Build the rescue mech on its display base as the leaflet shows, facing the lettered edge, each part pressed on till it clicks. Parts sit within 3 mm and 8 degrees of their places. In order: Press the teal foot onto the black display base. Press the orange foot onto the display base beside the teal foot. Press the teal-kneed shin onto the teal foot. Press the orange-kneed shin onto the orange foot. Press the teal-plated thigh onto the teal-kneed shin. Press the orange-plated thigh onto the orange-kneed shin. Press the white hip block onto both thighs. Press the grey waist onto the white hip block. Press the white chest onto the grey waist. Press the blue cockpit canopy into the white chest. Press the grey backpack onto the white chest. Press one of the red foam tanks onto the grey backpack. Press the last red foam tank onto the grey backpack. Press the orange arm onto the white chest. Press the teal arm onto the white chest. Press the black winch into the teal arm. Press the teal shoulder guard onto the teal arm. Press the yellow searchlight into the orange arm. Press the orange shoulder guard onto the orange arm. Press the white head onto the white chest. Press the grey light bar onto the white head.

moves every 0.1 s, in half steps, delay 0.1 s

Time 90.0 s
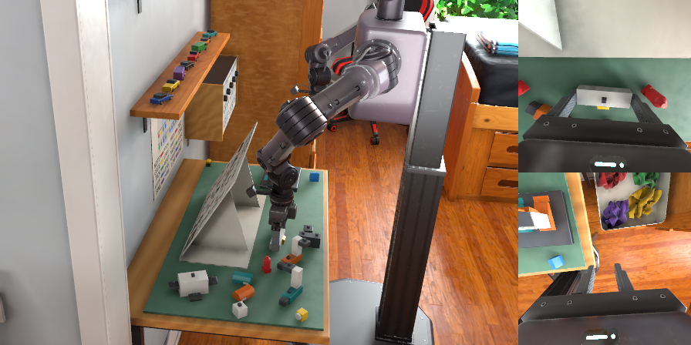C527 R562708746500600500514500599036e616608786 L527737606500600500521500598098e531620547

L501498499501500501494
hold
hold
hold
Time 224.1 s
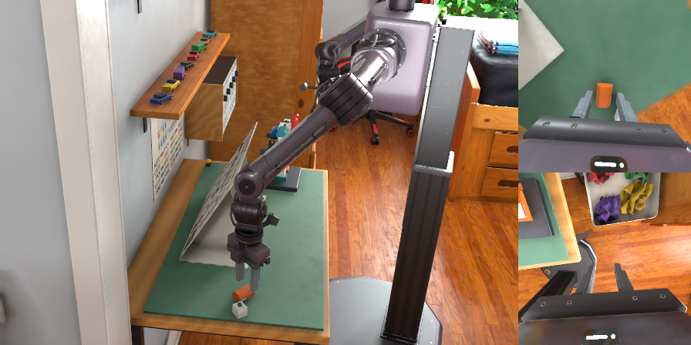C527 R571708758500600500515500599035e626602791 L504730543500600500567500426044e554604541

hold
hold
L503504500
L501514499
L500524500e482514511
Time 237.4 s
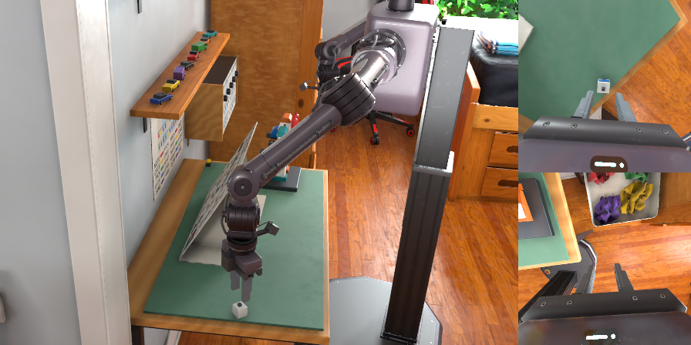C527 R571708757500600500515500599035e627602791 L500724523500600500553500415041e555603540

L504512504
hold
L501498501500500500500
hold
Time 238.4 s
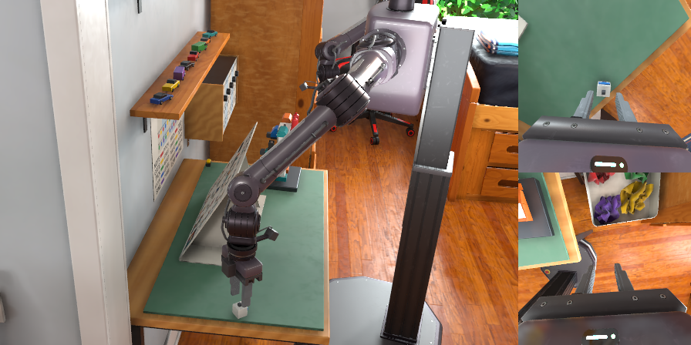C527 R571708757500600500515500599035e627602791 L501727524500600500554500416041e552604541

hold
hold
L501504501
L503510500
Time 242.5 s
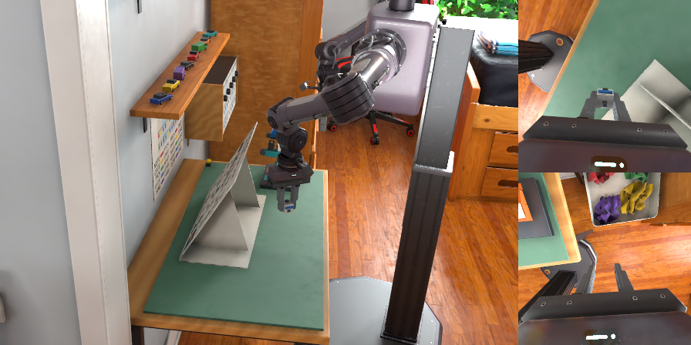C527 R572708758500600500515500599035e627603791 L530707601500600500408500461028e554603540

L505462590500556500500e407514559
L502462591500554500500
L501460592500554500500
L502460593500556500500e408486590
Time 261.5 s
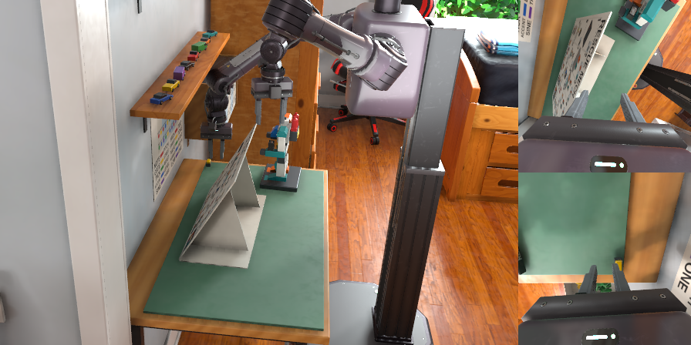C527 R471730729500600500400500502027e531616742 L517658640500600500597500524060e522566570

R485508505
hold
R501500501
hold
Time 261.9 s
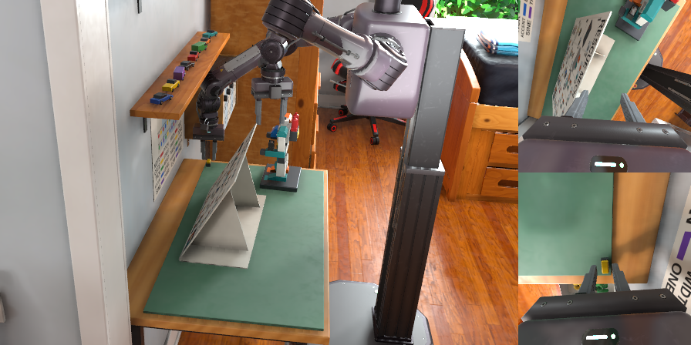C527 R466731730500600500400500502027e528619736 L517658640500600500597500524060e522566570

hold
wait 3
R504498501
hold
hold
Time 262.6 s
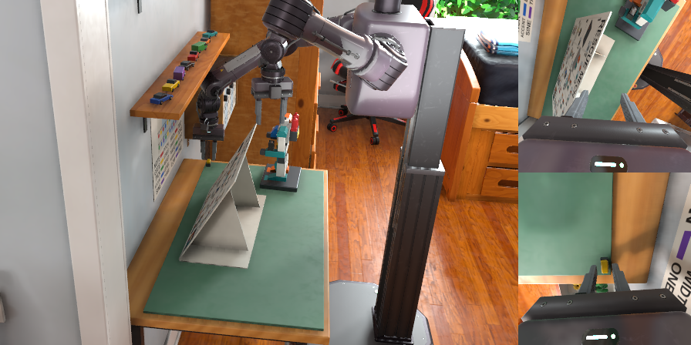C527 R466732730500600500400500502027e528619736 L517658640500600500597500524060e522566570

hold
R504502501
R504510501500502500500
R503518500
R503522500500502500494
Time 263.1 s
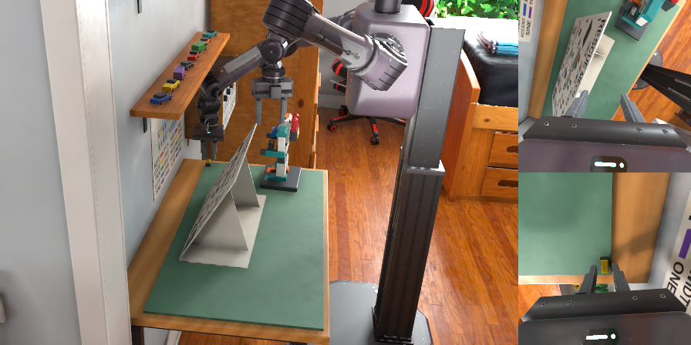C527 R466733731500600500400500502027e528620735 L517658640500600500597500524060e522566570

R504518498
R504512498
hold
hold
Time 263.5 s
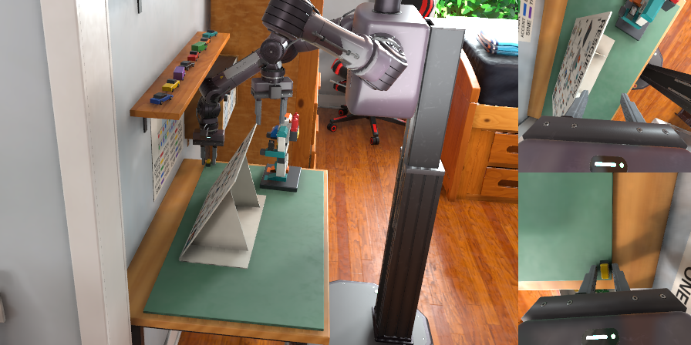C527 R466737731500600500400500503027e528624731 L517658640500600500597500524060e522566570

R506498500500500500494
hold
R504498498500500500494
hold
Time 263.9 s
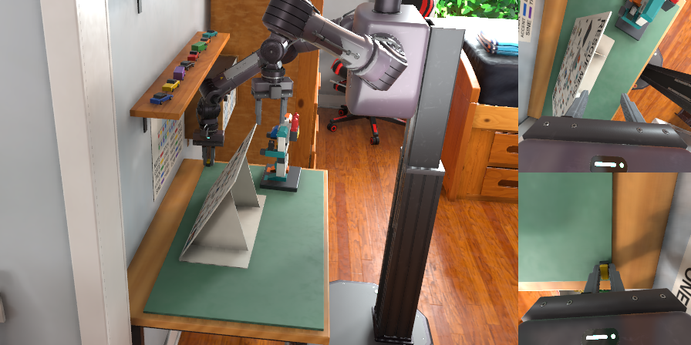C527 R465738731500600500400500503016e528624731 L517658640500600500597500524060e522566570

hold
R506496500
hold
hold
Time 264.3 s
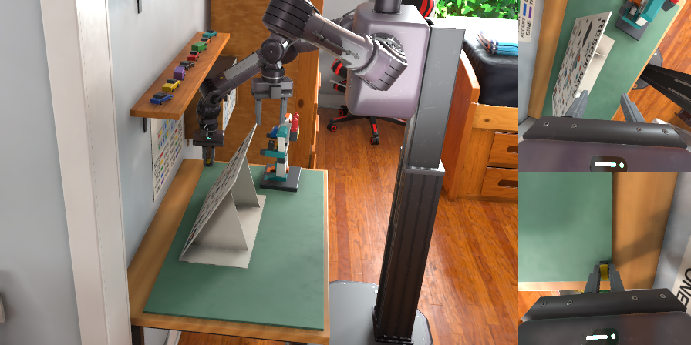C527 R466738730500600500400500503015e528624731 L517658640500600500597500524060e522566570

hold
R503486500
R506476500
R520474496
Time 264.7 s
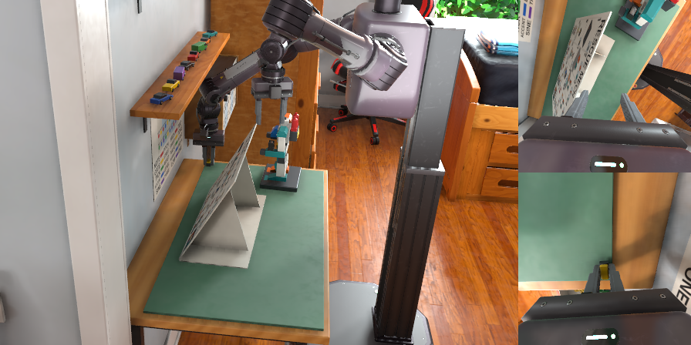C527 R466737730500600500400500503015e528624732 L517658640500600500597500524060e522566570

R536478490
R561478483500502500500
R585474474
R598456469499504499500
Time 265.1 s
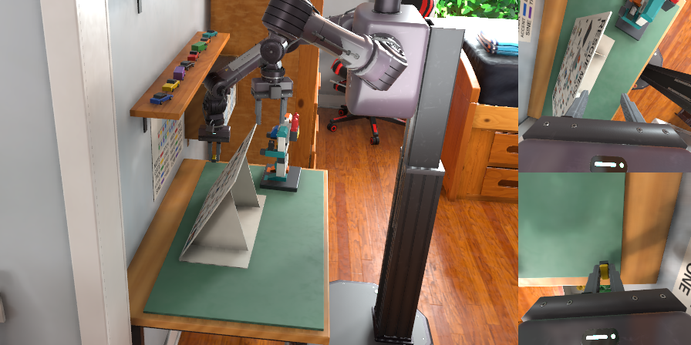C527 R473732728500600500400500504015e532617744 L517658640500600500597500524060e522566570

R597434467499504499500
R588414468
R572400471500502497500
R565392472500504497500
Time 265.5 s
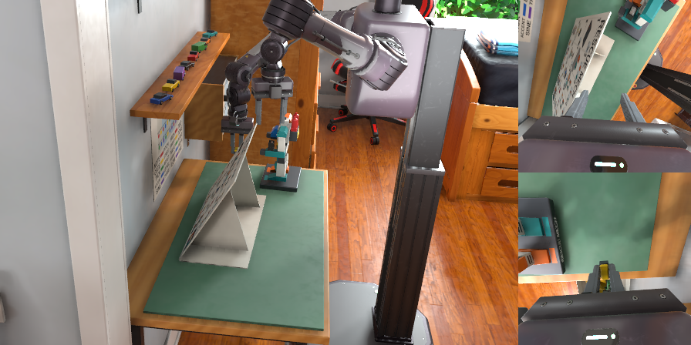C527 R493718722499600500400499506015e542607761 L517658641500600500597500524060e522566570

R562390473501504499500
R565392475501504499500
R568394475500504497500e528446517
R576402472500506497500e525426509
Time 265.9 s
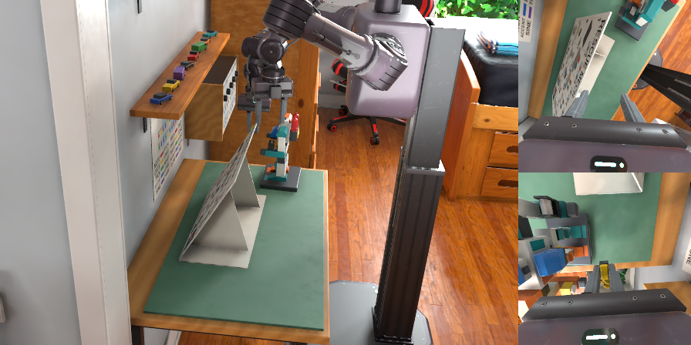C527 R507695717499600500400499509015e551598769 L517658640500600500597500524060e522566570

R582414469500506497500e526428507
R581434470500506497500e523444502
R572452474
R557474481500504497500
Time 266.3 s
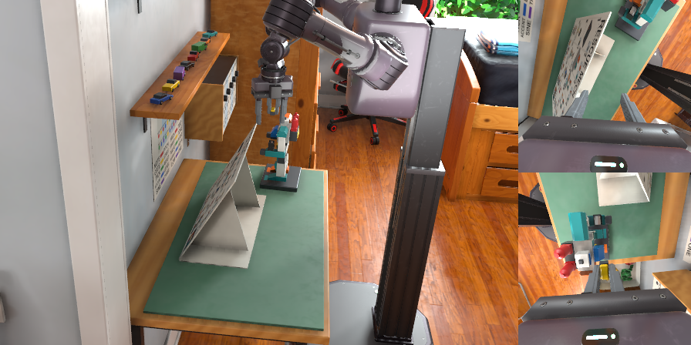C527 R524676711499600500401499513015e558583771 L517658640500600500597500524060e522566570

R539492487
R521508492501502499500
R508516497
R503512497
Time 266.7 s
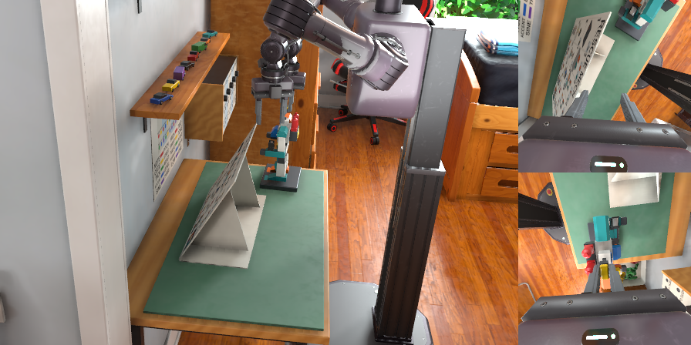C527 R532674708500600500401500515015e559582772 L517658641500600500597500524060e522566570

hold
hold
hold
R501500496
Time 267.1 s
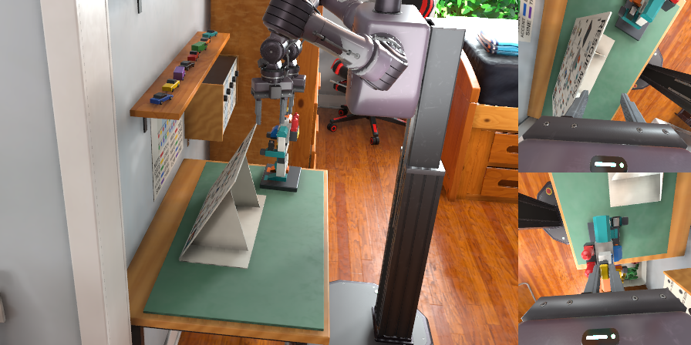C527 R532675708500600500401500515015e559583772 L517658640500600500597500524060e522566570

R500502492
R500504492500502500500
R500508494
R501512499
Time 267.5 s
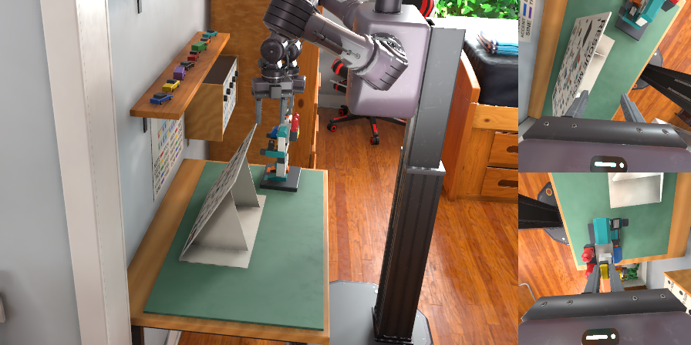C527 R532676707500600500401500516015e557583771 L517658641500600500597500524060e522566570

R501516499
R501518499
R501518499
R501516499
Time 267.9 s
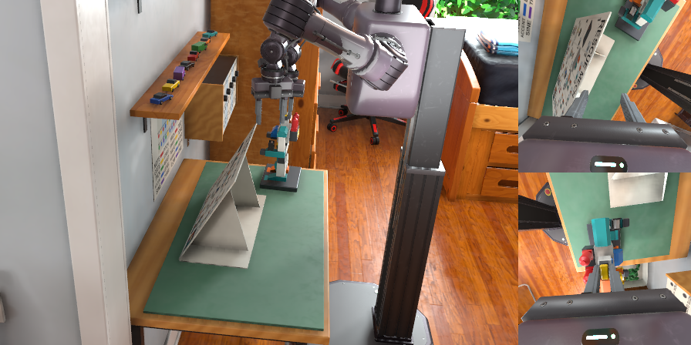C527 R532680706500600500401500516015e556585770 L517658641500600500597500524060e522566570

R504520498
hold
hold
R503508500
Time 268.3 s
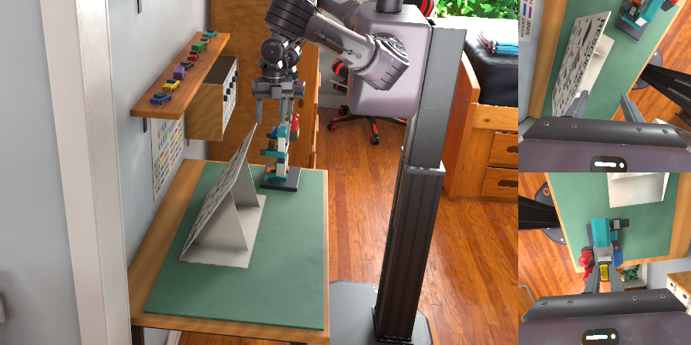C527 R532680706500600500401500516016e555585770 L517658640500600500597500524060e522566570

R503500500
R503498500
hold
R504498498
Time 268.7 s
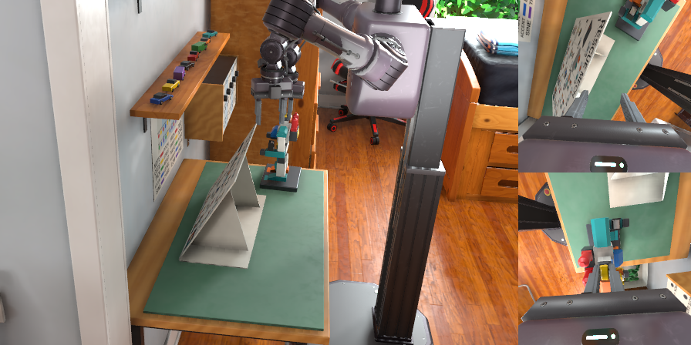C527 R532680706500600500401500516015e556585770 L517658641500600500597500524060e522566570

hold
hold
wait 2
R503498497
hold
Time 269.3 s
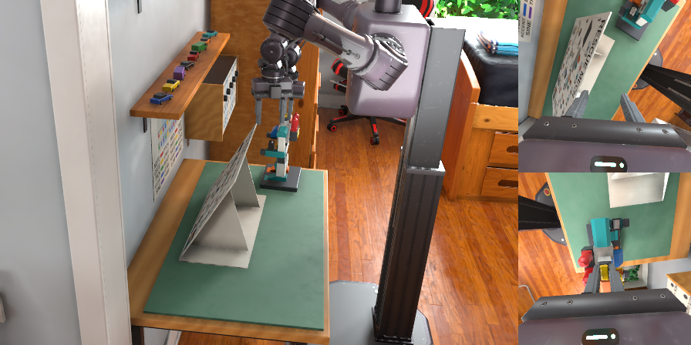C527 R532680706500600500401500516015e556585771 L517658640500600500597500524060e522566570

hold
R501496499500500500510
R501496499500500500507
hold
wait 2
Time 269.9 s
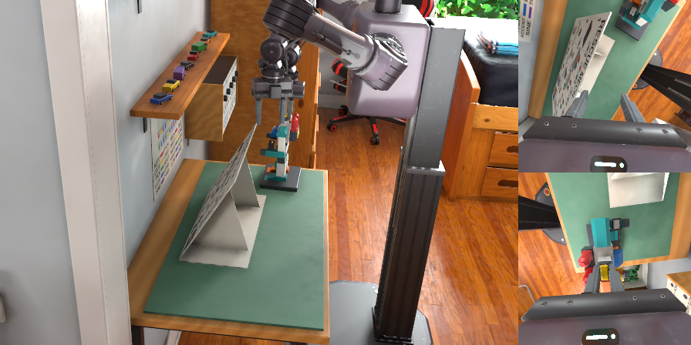C527 R532680706500600500401500516015e556585770 L517658641500600500597500524060e522566570

R503496497
hold
R501498499
R501490499
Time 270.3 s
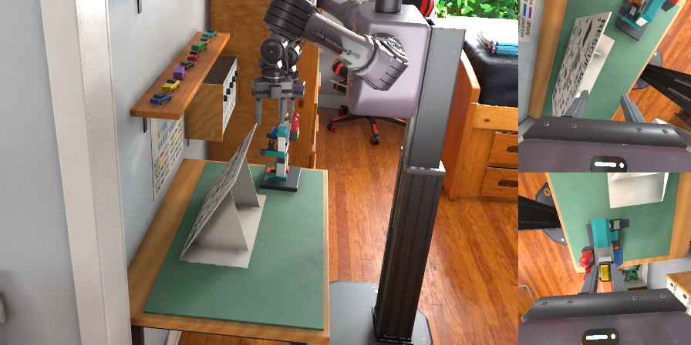C527 R532680706500600500401500516022e556585770 L517658640500600500597500524060e522566570

R500478500e504484498
R497460503
R489446509500500500538e520470505
R474438523e527458503
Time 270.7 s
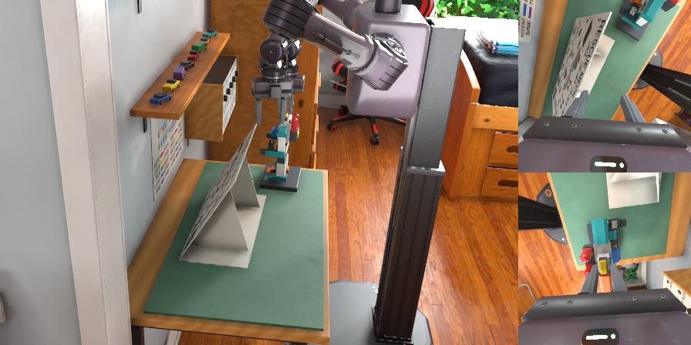C527 R531673707500600500401500516022e557582771 L517658640500600500597500524060e522566570

R462438536e533458503
R467444537e531468504
R475454534e526472501
R486470525e517480499
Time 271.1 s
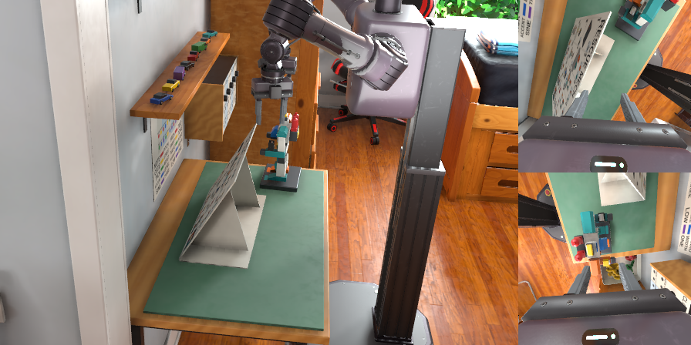C527 R524661714500600500401500516059e565574772 L517658641500600500597500524060e522566570

R494482513
R497492506
hold
hold
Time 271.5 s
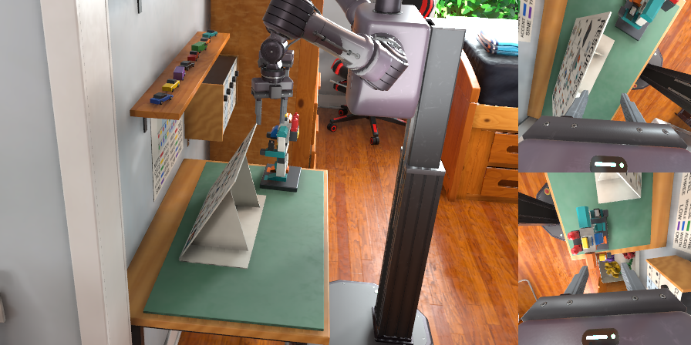C527 R522658717500600500401500516060e568572772 L517658641500600500597500524060e522566570

hold
R503498497
hold
hold
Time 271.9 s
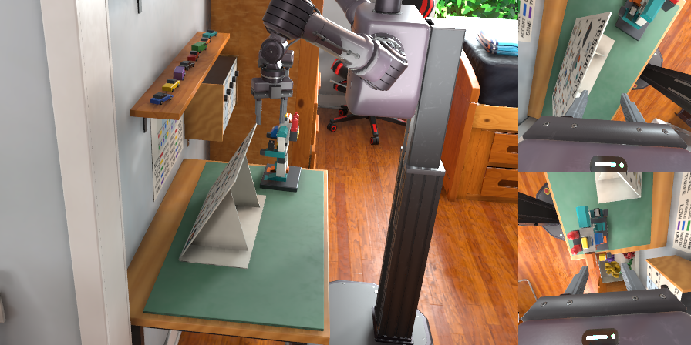C527 R522658717500600500401500516060e568572772 L517658641500600500597500524060e522566570

hold
hold
hold
hold
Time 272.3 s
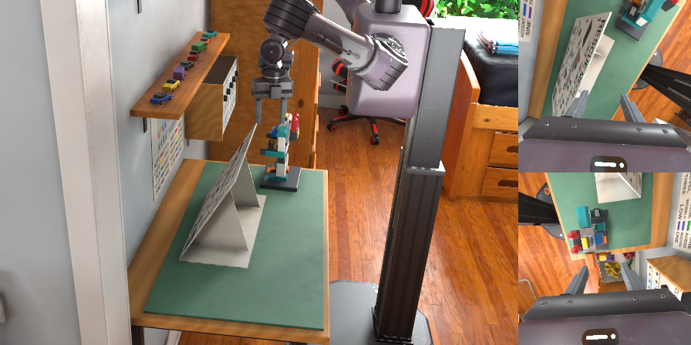C527 R522658717500600500401500516060e568572772 L517658641500600500597500524060e522566570

done
